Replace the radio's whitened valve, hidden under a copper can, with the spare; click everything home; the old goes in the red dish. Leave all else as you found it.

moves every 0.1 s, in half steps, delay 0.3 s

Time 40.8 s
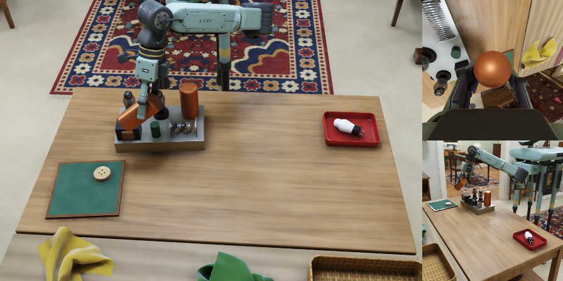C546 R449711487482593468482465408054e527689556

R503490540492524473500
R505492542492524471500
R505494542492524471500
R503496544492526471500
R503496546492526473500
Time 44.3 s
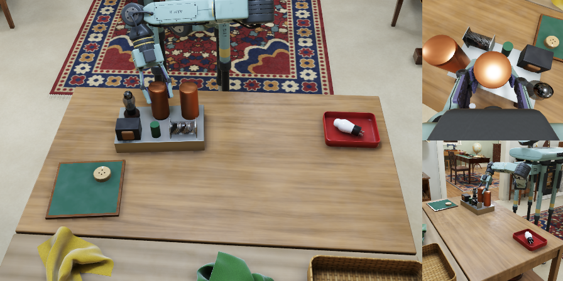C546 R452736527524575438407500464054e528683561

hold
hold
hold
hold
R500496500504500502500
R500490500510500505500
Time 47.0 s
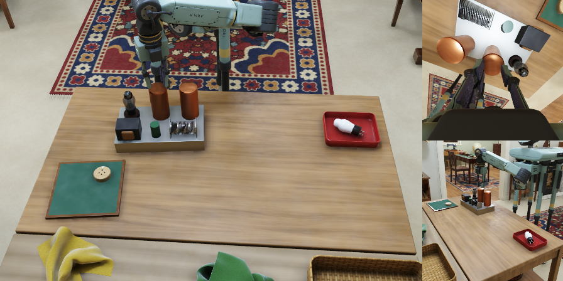C546 R452720527499600500406500465031e531690559

R500522502
R500526500
R500524498
R498524498
hold
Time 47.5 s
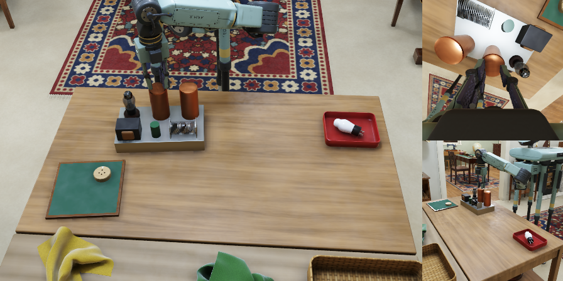C546 R452722527500600500406500465030e531691559

R500522498
R500522498500500500500
R500520498
R500512498
R500500498502500500540
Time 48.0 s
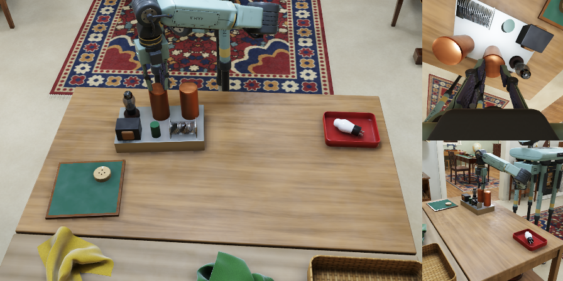C546 R452723527500600500406500465031e531692559

R500476502500500500540
R499450510500500500540
R500436530500500500540
R499440546500500500540
R500450556500500500540
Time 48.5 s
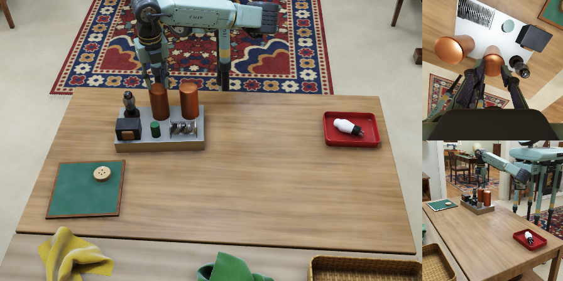C546 R452720527500600500406500465037e531691559

R500460556500500500540
R499472544500500500540
R498482528502500500540
R499492514502500500535
hold
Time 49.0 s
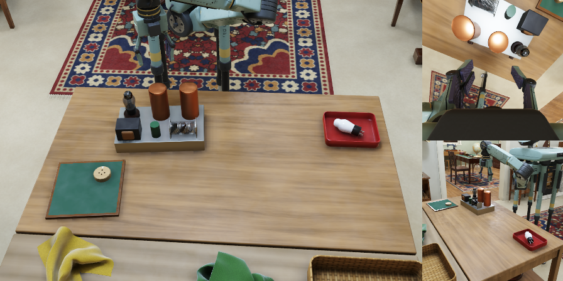C546 R452707539500600499406500465081e531684564

hold
hold
hold
hold
hold
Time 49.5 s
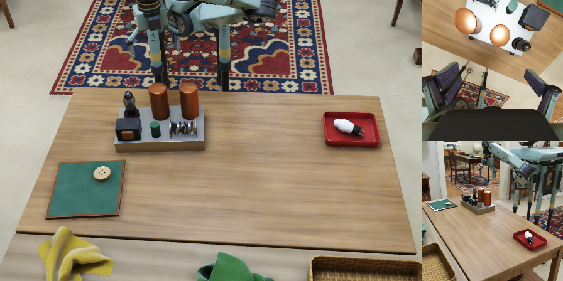C546 R452705542500600500406500465120e531682565

hold
hold
hold
hold
hold
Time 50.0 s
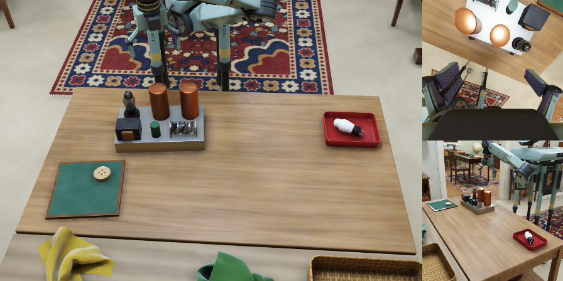C546 R452705542500600500406500465120e531682565

hold
hold
hold
hold
hold
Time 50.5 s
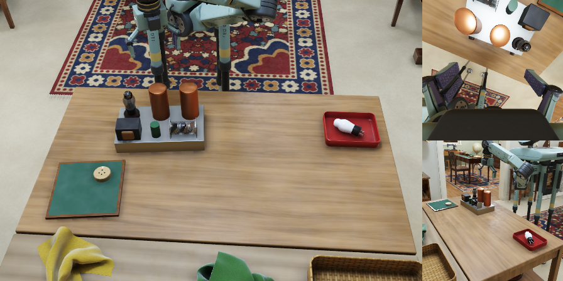C546 R452705542500600500406500465120e531682565

done
